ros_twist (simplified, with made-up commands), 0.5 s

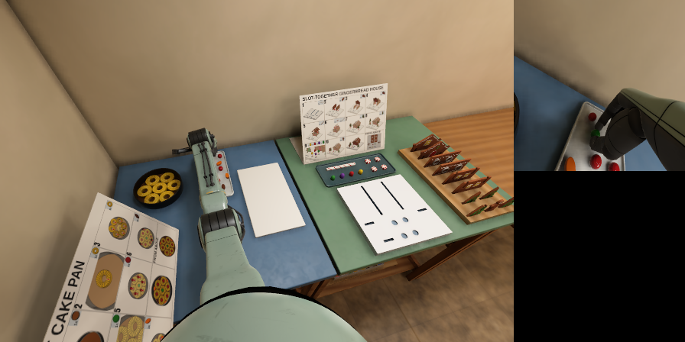R 809 278 29, 0 0 -100, 99 16 0, 3, tips 19 40 148, 21 72 150, 8 52 88, -13 49 78. Base. Camera 109 6 766, 67 5 -74, 7 -100 0

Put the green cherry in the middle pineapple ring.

twist: {linear: {x: -0.013, y: 0.015, z: 0.063}, angular: {x: 0.00, y: 0.00, z: 0.00}}
gripper: {position: 0.000}
thumb: {thumb_x: 0.000, thumb_y: 0.003, thumb_z: -0.001}
index: {index_x: 0.000, index_y: -0.003, index_z: -0.001}
middle: {middle_x: 0.000, middle_y: 0.002, middle_z: -0.011}
ring: {ring_x: 0.000, ring_y: 0.002, ring_z: -0.009}
cmd_vel: {linear: {x: 0.000, y: 0.000}, angular: {z: 0.000}}
